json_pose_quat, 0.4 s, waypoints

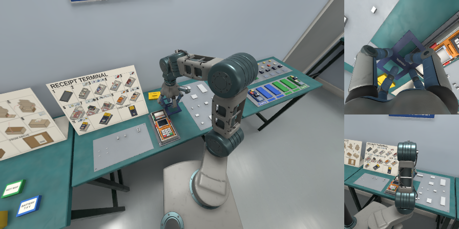R 507 137 81, 2 0 -100, -33 95 -1, 67, tips 0 -43 157, 24 0 153, 0 43 158, -25 0 153. Base. Camera 13 158 636, 59 -4 -81, -6 -100 0
{"arm": {"position": [0.507, 0.137, 0.081], "rotation": [0.008, -0.166, 0.986, -0.002], "gripper": 0.067, "thumb": [0.000, -0.043, 0.157], "index": [0.024, 0.000, 0.153], "middle": [0.000, 0.043, 0.158], "ring": [-0.025, 0.000, 0.153]}, "base": [0.000, 0.000, 0.000]}

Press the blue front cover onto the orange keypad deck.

{"arm": {"position": [0.409, 0.165, 0.081], "rotation": [-0.014, -0.165, 0.986, -0.001], "gripper": 0.052, "thumb": [0.000, -0.031, 0.154], "middle": [0.000, 0.025, 0.153]}, "base": [0.000, 0.000, -0.001]}
